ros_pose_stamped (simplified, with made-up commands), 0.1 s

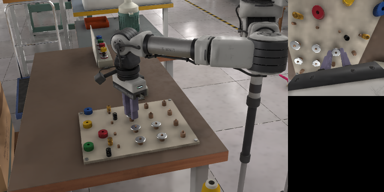R 703 89 29, 0 0 -100, 36 -93 0, 26. Base. Camera 862 936 527, -21 -86 -46, -97 25 -4
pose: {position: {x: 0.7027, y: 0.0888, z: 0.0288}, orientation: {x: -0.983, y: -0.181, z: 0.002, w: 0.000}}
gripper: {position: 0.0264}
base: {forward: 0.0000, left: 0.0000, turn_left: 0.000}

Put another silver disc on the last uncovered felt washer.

pose: {position: {x: 0.7026, y: 0.0883, z: 0.0503}, orientation: {x: -0.983, y: -0.181, z: 0.002, w: 0.000}}
gripper: {position: 0.0206}
